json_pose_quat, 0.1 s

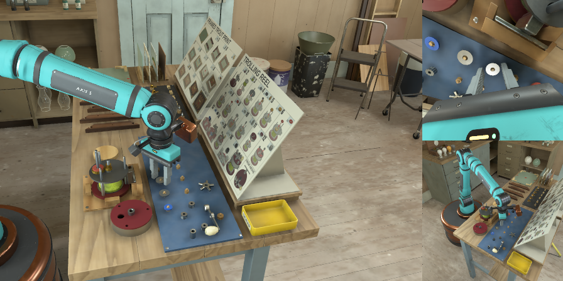R 563 -467 20, 0 0 -100, -31 95 0, 38. Camera 113 -1252 742, 53 65 -54, 80 -60 6
{"arm": {"position": [0.563, -0.467, 0.020], "rotation": [0.002, 0.157, -0.988, 0.001], "gripper": 0.038}}

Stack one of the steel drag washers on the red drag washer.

{"arm": {"position": [0.562, -0.468, 0.019], "rotation": [-0.002, 0.157, -0.988, 0.000], "gripper": 0.000}}
